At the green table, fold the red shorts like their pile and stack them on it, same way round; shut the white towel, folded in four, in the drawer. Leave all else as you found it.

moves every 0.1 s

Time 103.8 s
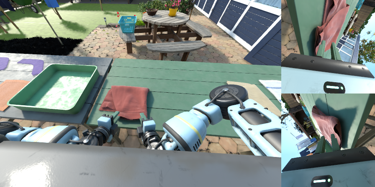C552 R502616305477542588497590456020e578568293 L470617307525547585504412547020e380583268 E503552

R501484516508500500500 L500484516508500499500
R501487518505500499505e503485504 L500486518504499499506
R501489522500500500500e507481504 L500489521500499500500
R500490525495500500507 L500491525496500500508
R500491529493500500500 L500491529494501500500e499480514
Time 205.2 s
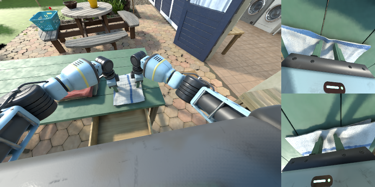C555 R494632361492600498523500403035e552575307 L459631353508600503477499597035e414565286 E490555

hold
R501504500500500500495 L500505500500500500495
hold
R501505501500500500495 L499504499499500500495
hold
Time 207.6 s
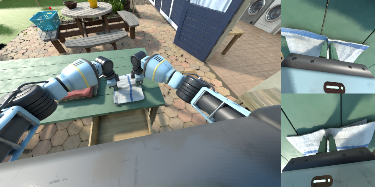C555 R494632361491600499523501403008e553575307 L459632353508600503477499597007e415565286 E490555

hold
hold
hold
hold
hold
L499504500
R501504500
hold
hold
R501505500 L499505500
hold
L499504500
hold
L499505500
hold
hold
hold
L499504500
hold
hold
L499505500
hold
R501504500
hold
R501505500 L499504500
hold
hold
L499505500
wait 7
R501504500 L499504500
hold
R501505500
hold
L499505500
hold
hold
hold
hold
hold
R501499500 L499499500
R501493500 L499493500
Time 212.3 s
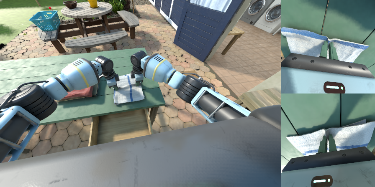C555 R494631361492600498523500403007e553575306 L459630353508600502477500597006e414564286 E490555

R500488500 L499488500
R500484500 L500485499
R500483500499501500500 L500483499
R500481500 L500481500
R500480499 L500480500
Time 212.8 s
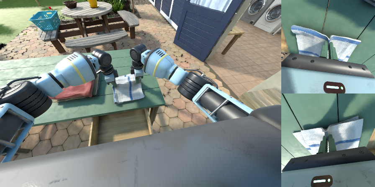C555 R494621361491600498522500402006e554572308 L459621352508600502477500597005e412561286 E490555

R501480499 L500480499499500500500
R500479499 L500479499
R500478499 L500478499
R500479499 L500478499
R500479498 L500479498
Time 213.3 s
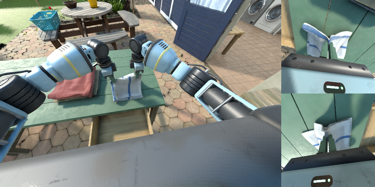C555 R495609360491600498522500402006e555567310 L459609352508600502477500597005e411555287 E490555

R500479498 L500479498e496487501
R500480497 L501479498e497486501
R501481497 L500481497
R500481497 L500481496
R500483497 L500483496
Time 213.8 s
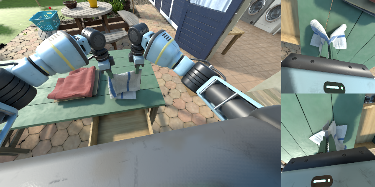C555 R495598359491600498522500402006e556563311 L459598350508600502477500597005e409549287 E490555

R500484497 L500484497
R501486497 L500486497
R501489497 L501488498
R500493499 L500493499500501500500
hold
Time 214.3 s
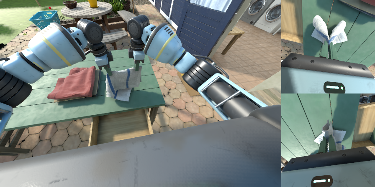C555 R495592358492600498522500402006e556561312 L459592349508600502478500598005e408546287 E490555

hold
hold
hold
hold
hold
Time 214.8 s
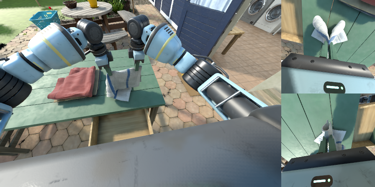C555 R495592358492600497522499402006e556560312 L459592349508600502478500598005e408546287 E490555

hold
hold
hold
hold
hold
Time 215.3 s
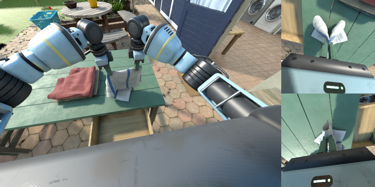C555 R495592357492600497522499402006e556560312 L459592349508600502478500598005e408546287 E490555

hold
hold
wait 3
R500493499501500500500e505491502 L500493500501500500500
R500486498502500500500e508484504 L501485499502500500500
R500481498503500500500e509482504 L501481499503500500500
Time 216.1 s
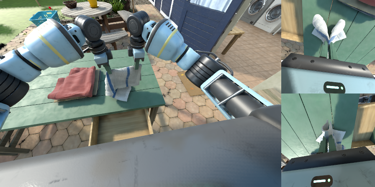C555 R495588357492600500522502403006e558557313 L459588349508600504478498598005e407545287 E490555

R500483498503500501500e508485504 L500483499503500500500
R500482499503500501500e506488503 L500482500503499501500
R500483499503500501500e504491502 L501483500503499501500
R500485499503500501500e505491501 L501485499503500501500
R501488499503500501500e506491501 L501487499503500500500
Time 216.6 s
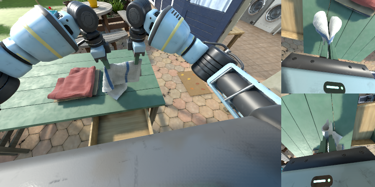C555 R495579356490599506522508403006e562551314 L459579348507599510477492597005e405540286 E490555

R502492499503500500500e507493501 L503492500503500499500
R505496500502500500500e509495501 L506496501503500499500
R511497501502500500500e513497500 L511497502502500499500
R517496503 L518497503502501498500
R522498504501500501500 L523498504502501498500
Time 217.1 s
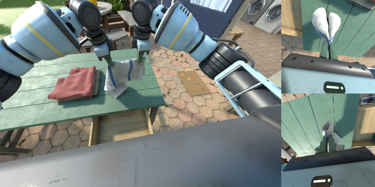C555 R501577357490599510522512403006e568548314 L466577349510599514478488597005e407540287 E490555

R526500505 L526499505502500498500
R527499505501500500500 L527498505502500498500
R526500505 L525499505502500498500
R523501504501500500500 L523501504502500497500
R521503503 L521504504502500497500
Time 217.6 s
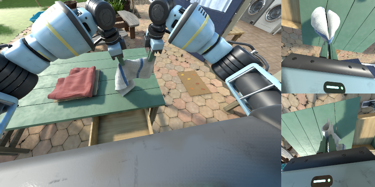C555 R514577360489599512522514403006e579550313 L479577352514597517477486596005e416540290 E490555

R520507503 L520507503501501497500e512501504
R520510503 L520510503501501497500
R520512503 L520512503501500497500
R519513503 L519513503501500498500
R519514503 L518513504501501498500
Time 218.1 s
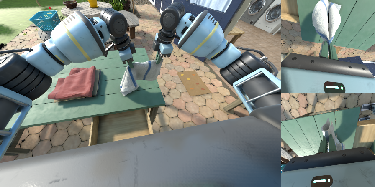C555 R525583361489599512522514403006e588553310 L490583354519596518478486596005e423543292 E490555

R518514503 L518514503501501497500
R517513503 L517513503500500497500
R517512503499500500500 L517512503500500497500
R517511503 L516512503500500497500
R515512503499500499500 L515511503500500497500
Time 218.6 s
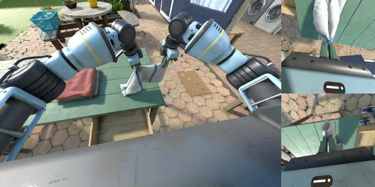C555 R535590363489599511522513403006e595557307 L500590355524595518477488597005e430548293 E490555

R515511503 L515511503500500497500
R514511503 L514510502500501497500
R513511502499500500500 L513510502
R512510502 L513510502500500498500
R511509502 L511510502500500497500
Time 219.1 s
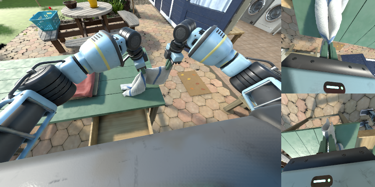C555 R542596364490599509522511403006e599559305 L507596356529594517478489597005e436551293 E490555

R511509502499500500500 L510509502
R510509502e506500498 L510508502500500498500
R509508502 L509508502500500498500
R505505501 L505505501
hold
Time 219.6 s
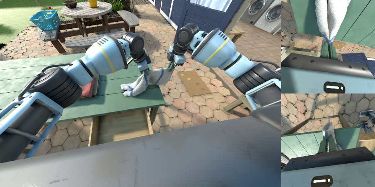C555 R546599365490599508522511403006e602559303 L511599357532593517478490597005e439554292 E490555

hold
hold
hold
hold
hold
